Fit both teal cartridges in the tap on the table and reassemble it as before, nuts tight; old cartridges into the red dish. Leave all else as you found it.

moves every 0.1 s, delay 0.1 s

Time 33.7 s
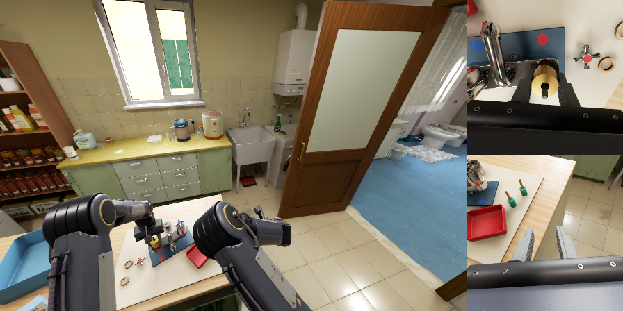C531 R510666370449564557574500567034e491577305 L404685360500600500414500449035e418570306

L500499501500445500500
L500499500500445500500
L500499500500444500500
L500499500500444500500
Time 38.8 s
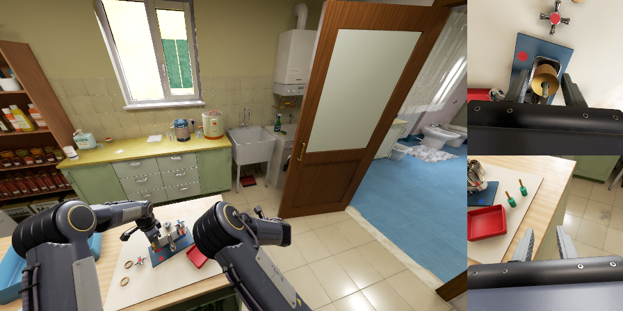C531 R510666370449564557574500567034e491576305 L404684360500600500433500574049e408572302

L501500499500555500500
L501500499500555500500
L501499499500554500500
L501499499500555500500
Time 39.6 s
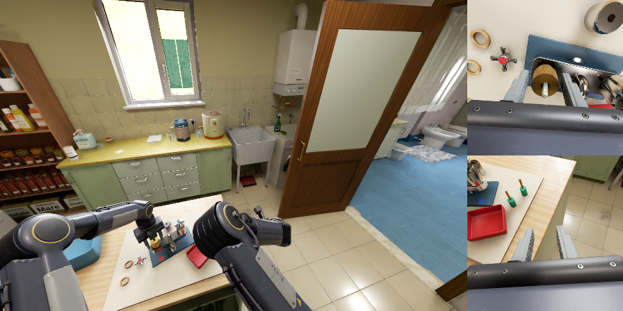C531 R510666370449564557574500567034e491576305 L404684360500600500579500561049e396579298

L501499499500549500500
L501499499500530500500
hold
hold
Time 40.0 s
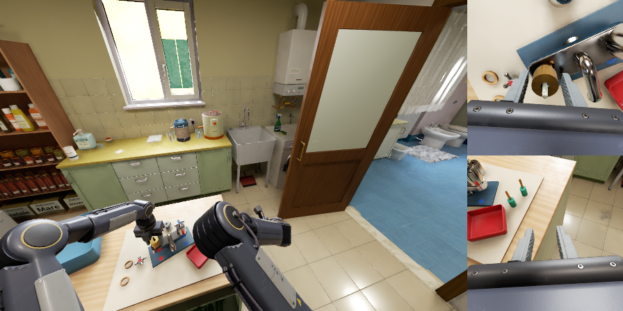C531 R510666370449564557574500567034e491576305 L404684360500600500600500510049e392582296

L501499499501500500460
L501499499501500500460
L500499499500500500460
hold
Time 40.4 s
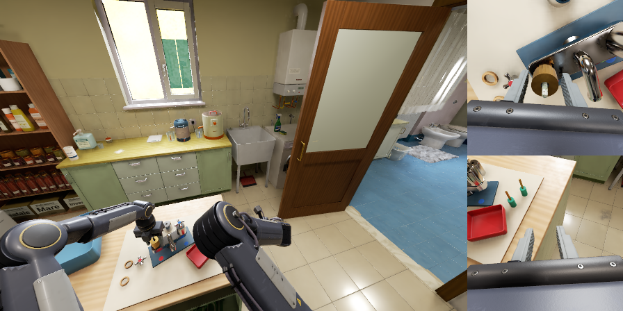C531 R510666370449564557574500567034e491576305 L404684360500600500600500510047e392581296

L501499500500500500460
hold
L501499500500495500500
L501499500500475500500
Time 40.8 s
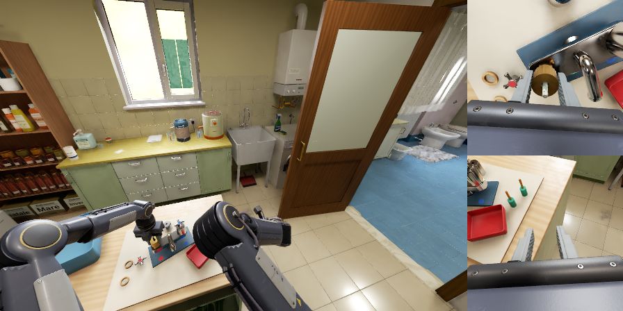C531 R510666370449564557574500567034e491577305 L404684360500600500599500510036e392582296

L501499500500455500500
L501499500500447500500
L501499500500445500500
L501499500500444500500
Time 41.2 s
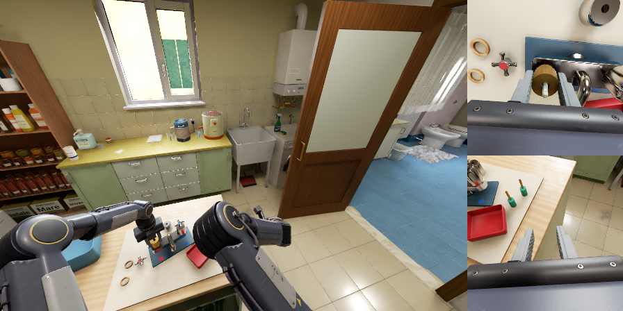C531 R510666370449564557574500567034e491577305 L404684360500600500574500568036e395579297

L501499500500445500500
L501499500500444500500
L501499500500446500500
L501499500500445500500
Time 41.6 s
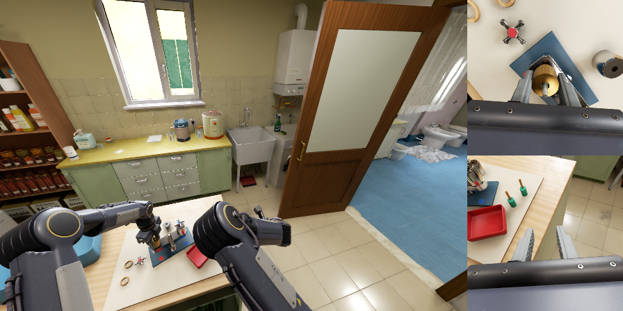C531 R510666370449564557574500567034e491577305 L404684360500600500502500600036e401576300

L501499500500444500500
L501499500500445500500
L501499500500446500500
L501499500500445500500
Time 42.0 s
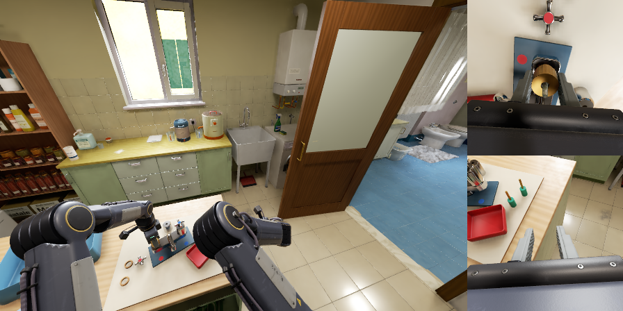C531 R510666370449564557574500567034e491577305 L404684360500600500428500570036e407573302

L501499500500445500500
L501499500500444500500
L501499500500445500500
L501499500501445500500
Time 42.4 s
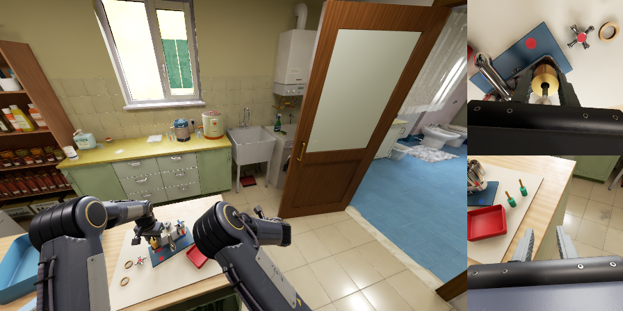C531 R510666370449564557574500567034e491577305 L404684360500600500400500495036e414571304

L501499500501445500500
L501499500500445500500
L501499500500446500500
L501499500500446500500
